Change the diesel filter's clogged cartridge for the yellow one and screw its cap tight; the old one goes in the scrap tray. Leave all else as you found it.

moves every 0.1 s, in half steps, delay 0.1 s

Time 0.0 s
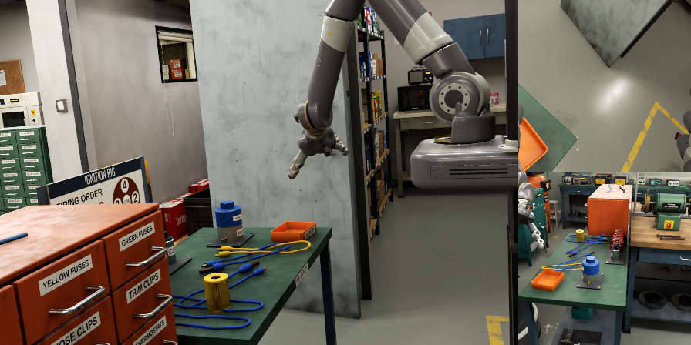C510 R540567696505558582588459523152t500408676i530590678m500590678r470590678e571439608

hold
B505500500
B518500500
B531500500
B536500500
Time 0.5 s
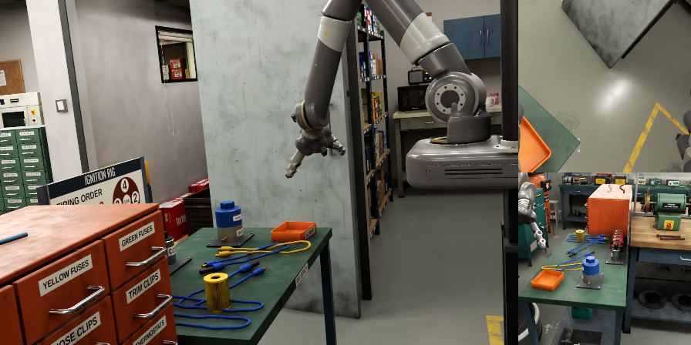C510 R536566697505557582588460523152t500408676i530590678m500590678r470590678e568439610

B529500500
B514500500
hold
hold
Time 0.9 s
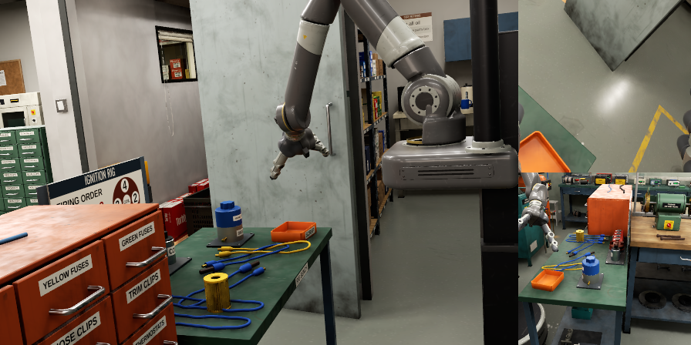C510 R525567701505558582588459523152t500408676i530590678m500590678r470590678e557440614

hold
hold
hold
hold
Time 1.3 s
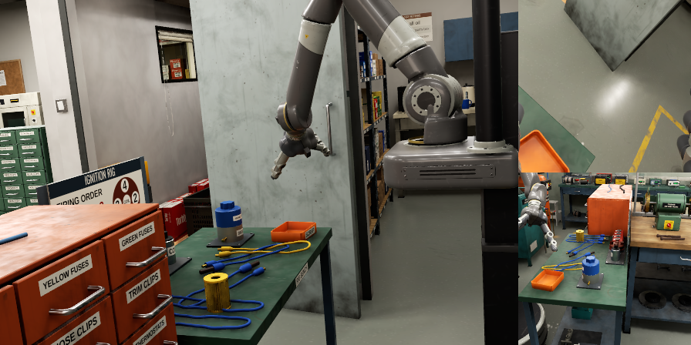C510 R526567701505558582588459523152t500408676i530590678m500590678r470590678e557439614

R479498497489498519500t500507500i500493500m500493500r500493500
R457498494479496539500t500512500i500488500m500488500r500488500
R451496495474494543500t500511500i500489500m500489500r500489500
R448498494473494540500t500509499i500490499m500490499r500490499
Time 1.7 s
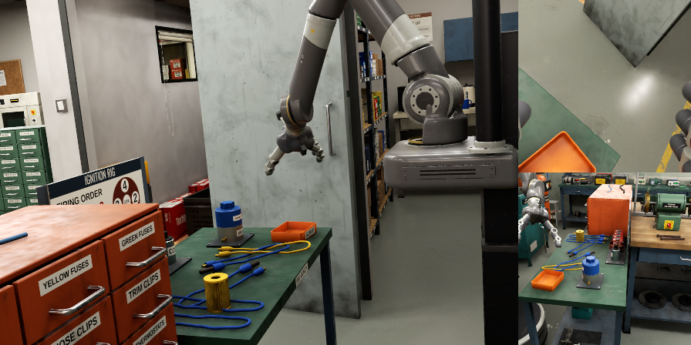C510 R520566700492565576594479528140t500417677i530580679m500580679r470580679e561437614

R444498494469494537500t500507499i500489499m500489499r500489499
R443498492465494533500t500506500i500489500m500489500r500489500
R444498494463494529500t500507500i500489500m500489500r500489500
R442498495463494524500t500507500i500495500m500495500r500495500
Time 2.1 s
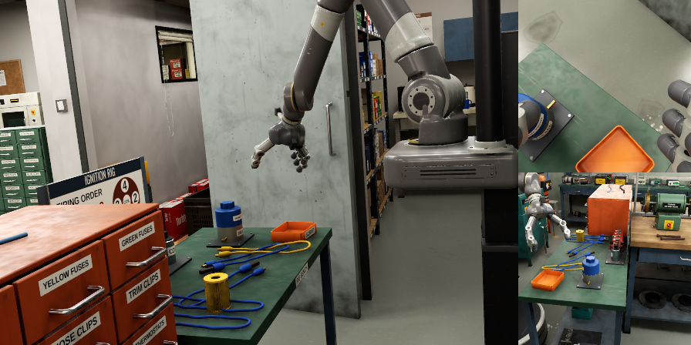C510 R507566698471576558594511532119t500425676i530567678m500567678r470567678e569435616

R454502496469494515500t500508499i500496500m500496500r500496500
R467498496481496507500t500504500i500499500m500499500r500499500
R473496495487496504500t500504500i500494500m500494500r500494500
R477496498488498503500t500501500i500499500m500499500r500499500
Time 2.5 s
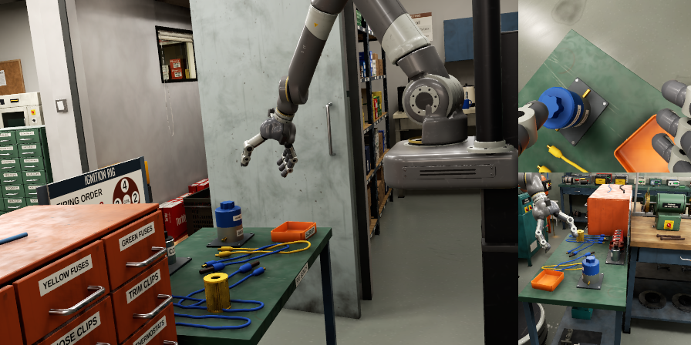C510 R497566697462583541591526531107t500432676i530562678m500562678r470562678e564436615

R479500501487498502500t500505500i500498500m500498500r500498500
R475500499486498502500t500503500i500502500m500502500r500502500
R458500496478496500500
R437502495469494495500
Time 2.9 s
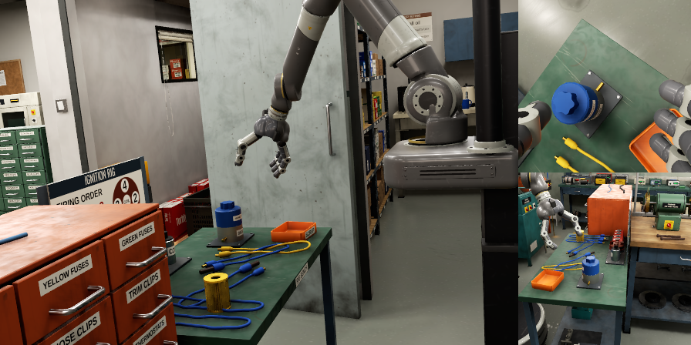C510 R492566697460586531590532529102t500435676i530561678m500561678r470561678e558439613

R424506494466494485500
R421508492467496478500
R424512490475500472500
R429518492482504467500
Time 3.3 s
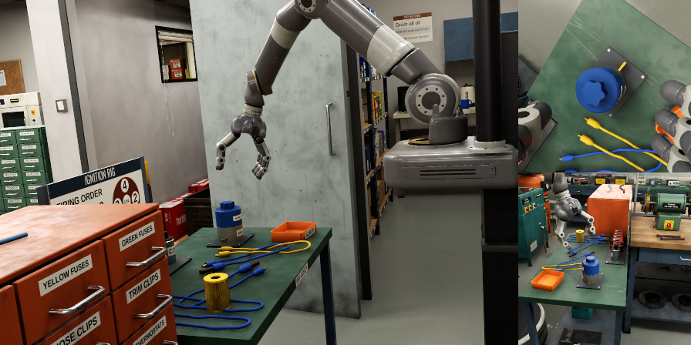C510 R476568695471595508593526525103t500436676i530561678m500561678r470561678e541451615

R443530492487508464500
R462544494492512464500
R480536496497510475500
R493514499
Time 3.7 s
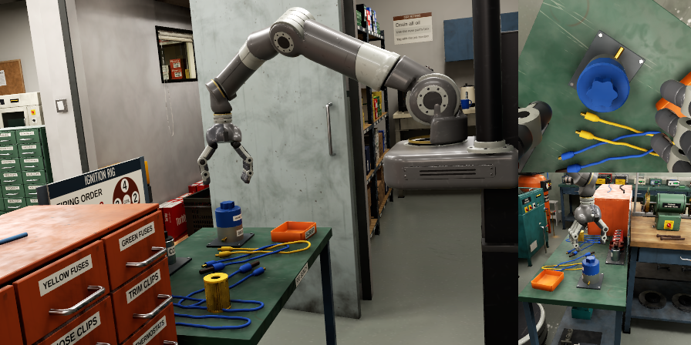C510 R465576693498600500599501516103t500436676i530561678m500561678r470561678e524472618

hold
hold
R497524495500534500500t500502500i500498500m500498500r500498500
R496548491500570500500t500503500
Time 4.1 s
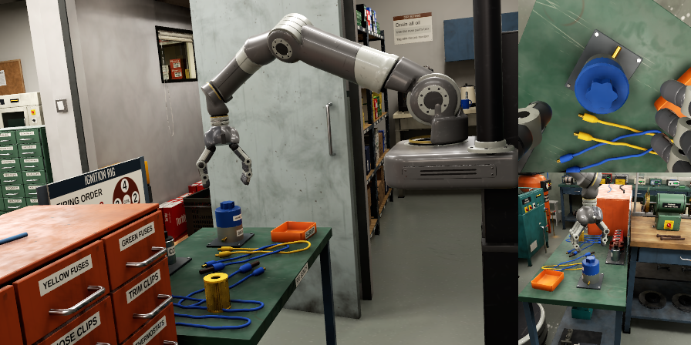C510 R465576693500600500599500512103t500436676i530561678m500561678r470561678e522476618

R497566488500580500500t500507500i500496500m500496500r500496500
R499570494501580502500t500502500i500499500m500499500r500499500
R499570498501580502500
R500562500500576500500t500498500
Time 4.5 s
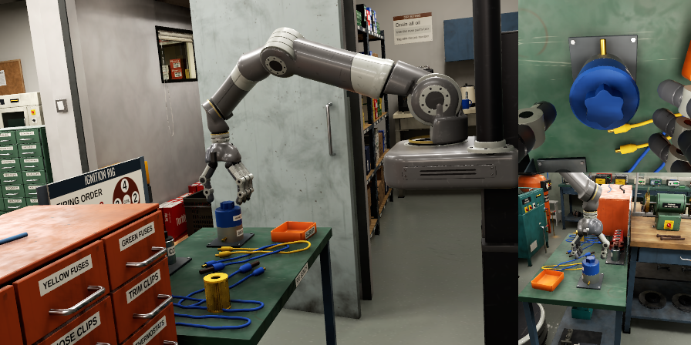C510 R465591691500600500588500452096t500440676i530559678m500559678r470559678e516485615

R500554500500560500500
R500544500501540502500
R501526502501520502500
R502508499500506500500
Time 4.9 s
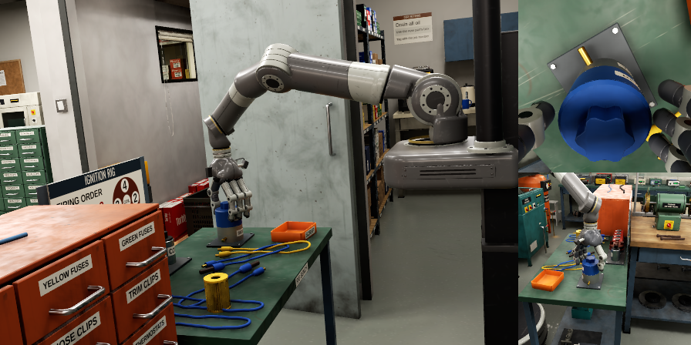C510 R465602691500600500562500421097t500438676i530559678m500559678r470559678e512494614

hold
hold
R500500500t500504500i500496500m500496500r500496500
Rt500512500i500488500m500488500r500488500
Ri500488500m500488500r500488500
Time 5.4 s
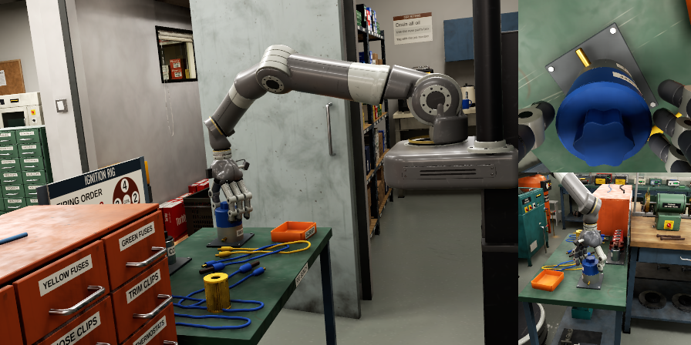C510 R465603691500600500561500421096t500439676i530558678m500558678r470558678e512495614

Rt500509500i500488500m500488500r500488500
Rt500494500i500495500m500501500r500495500
Ri500495500m500501500r500495500
Rt500505499i500498500m500497500r500498500
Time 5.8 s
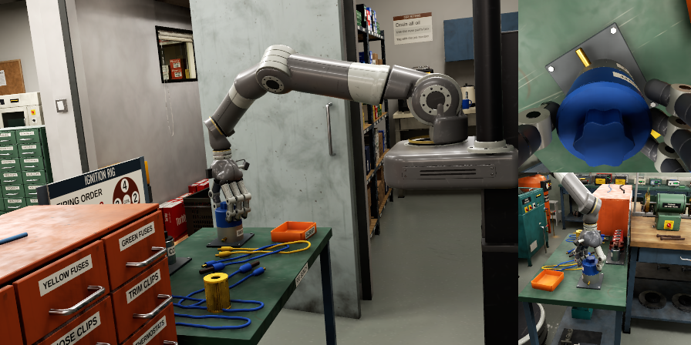C510 R465603691500600500561500421081t500446676i530545678m500550678r470545678e512495614

Rt500519498i500493499m500491499r500493499
Rt500529495i500489498m500485498r500489498
Rt500528495i500488498m500483498r500488498
Rt500530494i500486498m500480498r500487498
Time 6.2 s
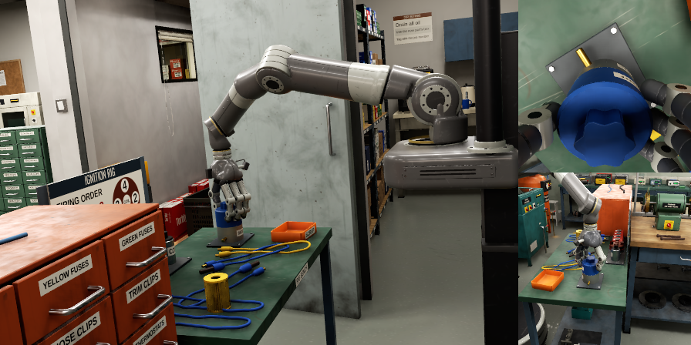C510 R464603691500600500561500421078t500449676i530541678m500550678r470540677e512495614

hold
hold
R502498499500456500500
R502498499500412500500
R503498501500396500500
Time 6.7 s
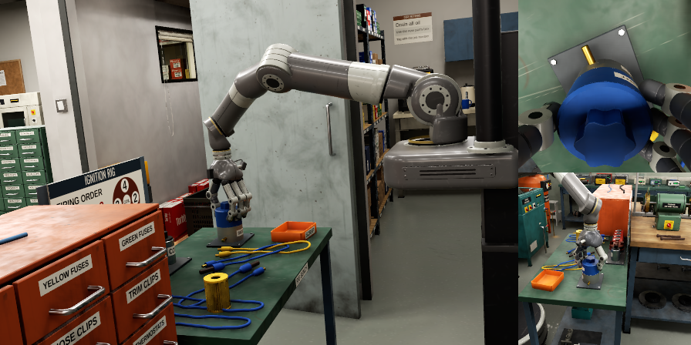C510 R465603691500600500577500437077t500449676i530540678m500550678r470539677e513494615

R503498501500394500500
R503498501501396502500
R503498501501398502500
R501496502500398500500
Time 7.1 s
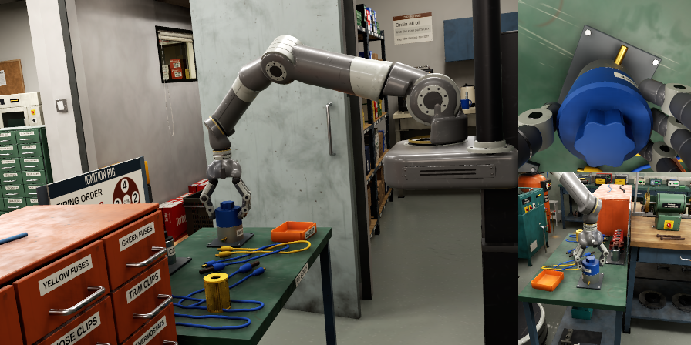C510 R465603691500600500599500512077t500449676i530540678m500550678r470539678e516489620

R501496502500396500500
R501496502500396500500
R501496502500398500500
R501496502498398501500
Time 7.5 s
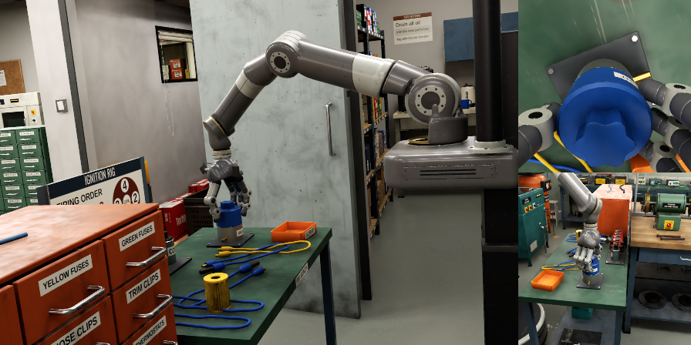C510 R465603691501600500561499580077t500449676i530540678m500550678r470540678e520485625

R501496502498398501500
R500496500500398500500
R500496500500398500500
R500496500498398501500
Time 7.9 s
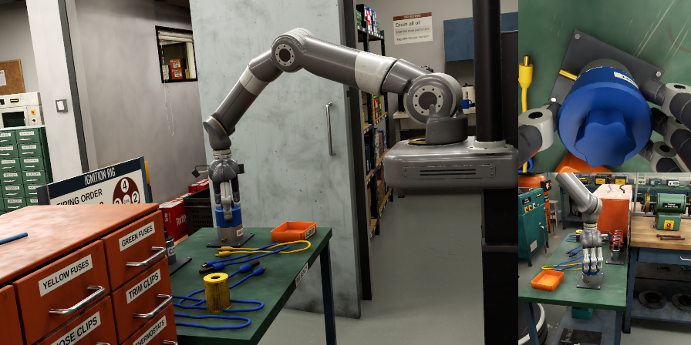C510 R465602691500600501486499599077t500449676i530540678m500550678r470540678e525483631

R500494500498398501500
R500494500500398500500
R500494500500398500500
R500494500500398500500
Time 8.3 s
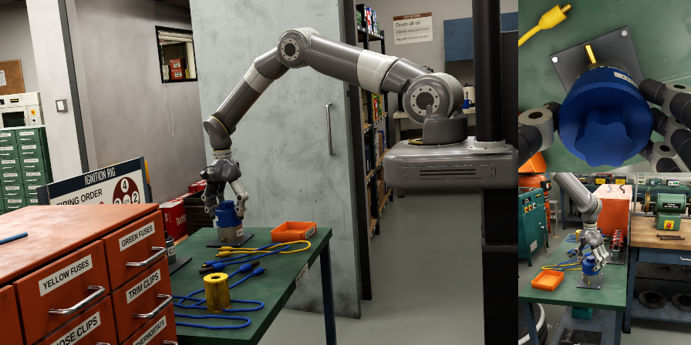C510 R465602691500600501419500559077t500449676i530540678m500550678r470540678e529481636

R500494500500398500500
R500494500499398498500
R500494500499398498500
R502494499500398500500
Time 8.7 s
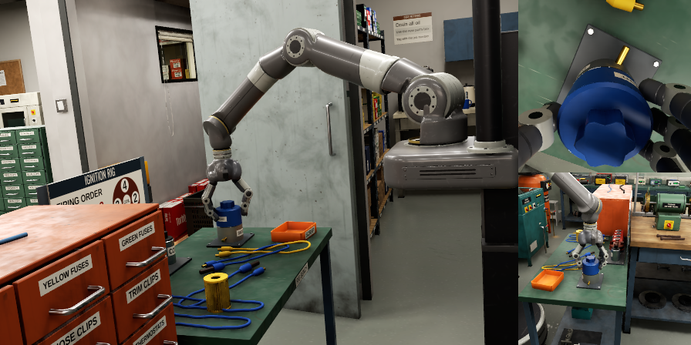C510 R465602692500600500401500484077t500449676i530540678m500550678r470540678e533481642

R502494499500398500500
R502494499499398498500
R502492499500396500500
R502492499500398500500
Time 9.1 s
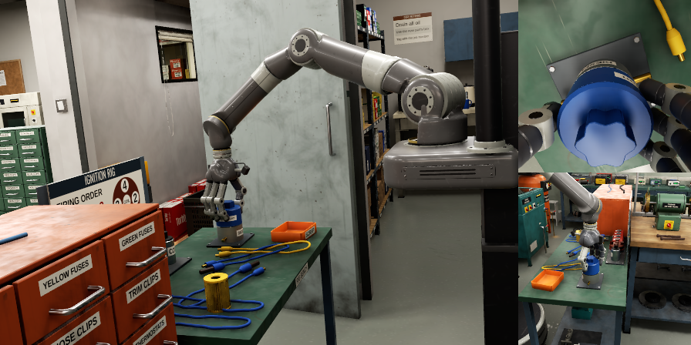C510 R465602692500600500443500418077t500449676i530540678m500550678r470540678e537482647

R502492499502398499500
R502492499502398499500
R502492499500398500500
R502492499500400500500
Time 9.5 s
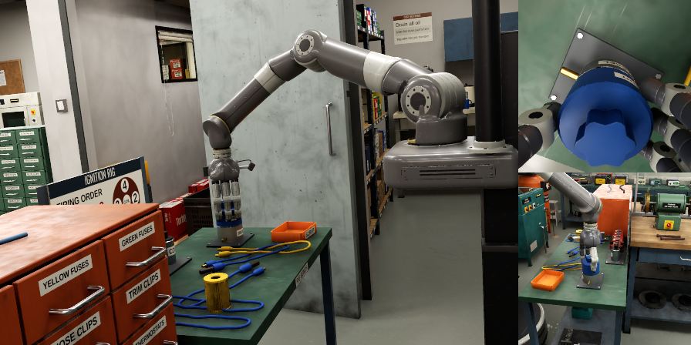C510 R464602691500600500518500402077t500449676i530540678m500550678r470540678e540483651

R502492499502406499500
R502492499503440501500e515500513
R503492501501480502500
hold
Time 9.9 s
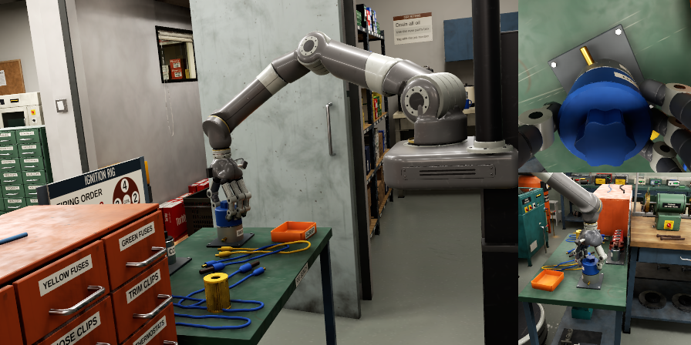C510 R464602691500600500568500427077t500449676i530540678m500550678r470540678e543485654

hold
Rt500516498i500493499m500488499r500493499
Rt500502500i500499500m500499500r500499500
Rt500499500i500501500m500501500r500501500
Rt500498500i500503500m500503500r500503500
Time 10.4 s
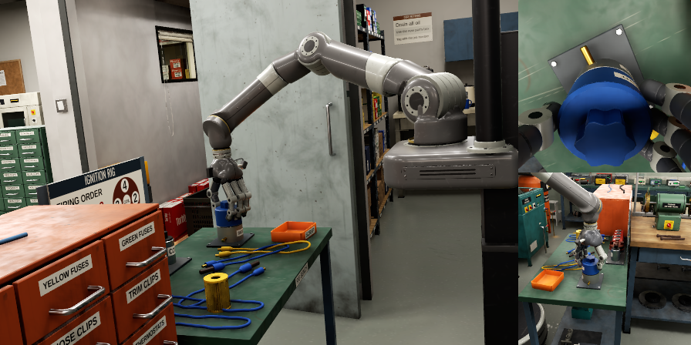C510 R465602691500600500568500427079t500448676i530541678m500551678r470540678e544485655

R503494501500500500500t500497500i500504500m500503500r500503500
Rt500493500i500510500m500507500r500510500
Rt500490500i500514500m500507500r500517500
R499502498t500495500i500511500m500503500r500512500
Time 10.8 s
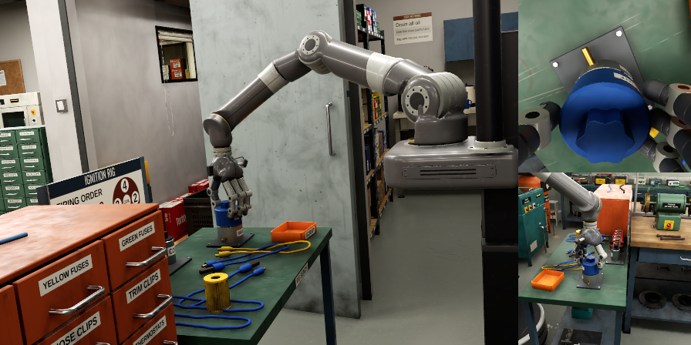C510 R465601692500600500568500427087t500445676i530546678m500555679r470545678e544485655

Rt500499500m500499500
hold
R502500499500520500500
R502500499500562500500
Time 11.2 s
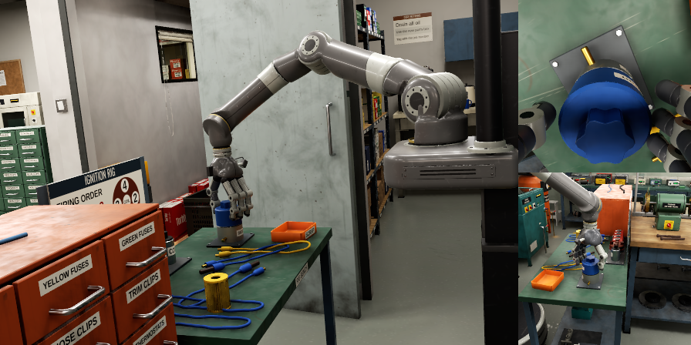C510 R465601692500600500568500427094t500440676i530557678m500557679r470557678e544485655

R499500498500592500500
R499500498500602500500
R500500500500602500500
R500500500500602500500
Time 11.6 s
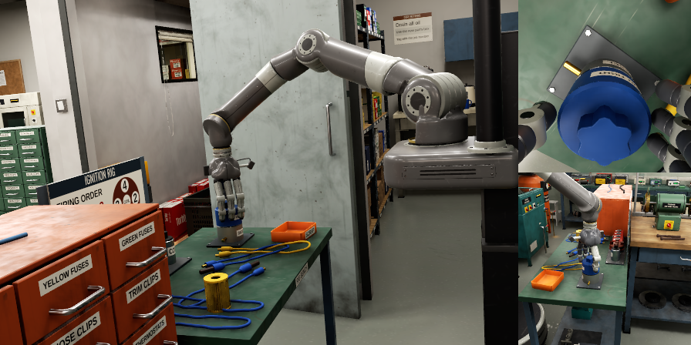C510 R465601691500600500513500401094t500440676i530557678m500557679r470557678e541483652

R500500500500604500500
R500500500500602500500
R500500500500602500500
R500500500500602500500
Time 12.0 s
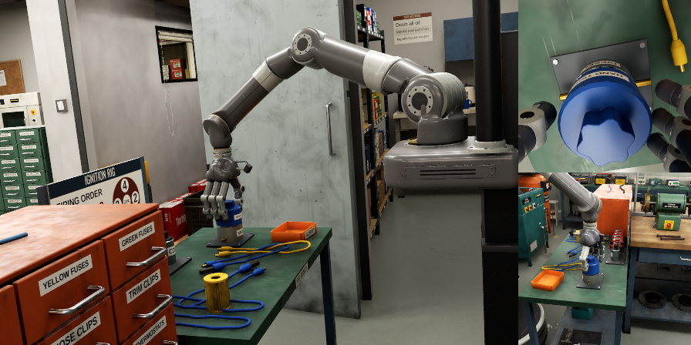C510 R465601691500600500438500421094t500440676i530557678m500557679r470557678e538482648

R500500500500602500500
R500500500500602500500
R500500500500602500500
R500500500500602500500
